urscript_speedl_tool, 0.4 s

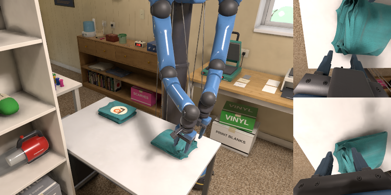R 187 746 878, -9 99 14, -77 -16 62, 52. L 281 745 991, -15 99 6, -76 -15 63, 52. Base. Camera 823, 1 47 88, 100 -2 0

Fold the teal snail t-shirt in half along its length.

speedl(in_tool([0.000, 0.006, 0.000, 0.01, 0.00, 0.00]), a=5) # right
rq_move(113) # right
speedl(in_tool([0.001, 0.005, 0.000, 0.01, 0.00, 0.00]), a=5) # left
rq_move(114) # left
set_base([0.000, 0.000, 0.000])
